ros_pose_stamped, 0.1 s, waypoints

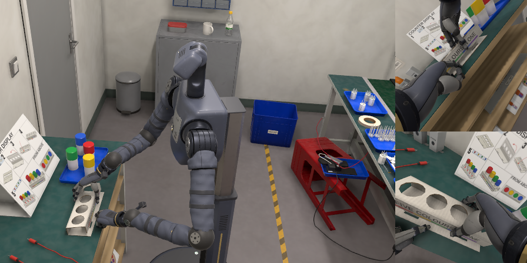R 498 -21 41, 8 19 -98, 97 -23 3, 80, tips 15 4 127, 21 100 126, 4 98 125, -12 99 122, -28 96 107. L 429 106 -12, 23 -22 -95, -69 65 -32, 0, tips 33 -78 95, 29 -111 121, 5 -40 64, -10 -38 59, -22 -37 54. Base. Camera 428 1483 1342, -22 -82 -53, -97 22 7
right_pose: {position: {x: 0.4978, y: -0.0212, z: 0.0410}, orientation: {x: -0.779, y: -0.618, z: -0.091, w: 0.051}}
right_gripper: {position: 0.0798}
right_thumb: {thumb_x: 0.0149, thumb_y: 0.0045, thumb_z: 0.1266}
right_index: {index_x: 0.0209, index_y: 0.1000, index_z: 0.1260}
right_middle: {middle_x: 0.0040, middle_y: 0.0985, middle_z: 0.1255}
right_ring: {ring_x: -0.0123, ring_y: 0.0986, ring_z: 0.1222}
right_little: {little_x: -0.0276, little_y: 0.0962, little_z: 0.1065}
left_pose: {position: {x: 0.4286, y: 0.1058, z: -0.0120}, orientation: {x: -0.391, y: 0.906, z: -0.151, w: 0.062}}
left_gripper: {position: 0.0000}
left_thumb: {thumb_x: 0.0328, thumb_y: -0.0780, thumb_z: 0.0945}
left_index: {index_x: 0.0291, index_y: -0.1112, index_z: 0.1209}
left_middle: {middle_x: 0.0053, middle_y: -0.0403, middle_z: 0.0643}
left_ring: {ring_x: -0.0098, ring_y: -0.0376, ring_z: 0.0588}
left_little: {little_x: -0.0217, little_y: -0.0373, little_z: 0.0541}
base: {forward: 0.0000, left: 0.0000, turn_left: 0.000}

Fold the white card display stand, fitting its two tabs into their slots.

right_pose: {position: {x: 0.4940, y: -0.0192, z: 0.0320}, orientation: {x: -0.775, y: -0.621, z: -0.119, w: 0.015}}
right_gripper: {position: 0.0655}
right_thumb: {thumb_x: 0.0159, thumb_y: 0.0224, thumb_z: 0.1270}
right_index: {index_x: 0.0201, index_y: 0.0839, index_z: 0.1288}
right_middle: {middle_x: 0.0047, middle_y: 0.0896, middle_z: 0.1254}
right_ring: {ring_x: -0.0122, ring_y: 0.0950, ring_z: 0.1224}
right_little: {little_x: -0.0284, little_y: 0.0952, little_z: 0.1075}
left_pose: {position: {x: 0.4269, y: 0.1082, z: -0.0257}, orientation: {x: -0.394, y: 0.910, z: -0.120, w: 0.053}}
left_thumb: {thumb_x: 0.0327, thumb_y: -0.0766, thumb_z: 0.0958}
left_index: {index_x: 0.0271, index_y: -0.0943, index_z: 0.1259}
left_middle: {middle_x: 0.0054, middle_y: -0.0402, middle_z: 0.0650}
left_ring: {ring_x: -0.0099, ring_y: -0.0379, ring_z: 0.0591}
left_little: {little_x: -0.0216, little_y: -0.0374, little_z: 0.0560}
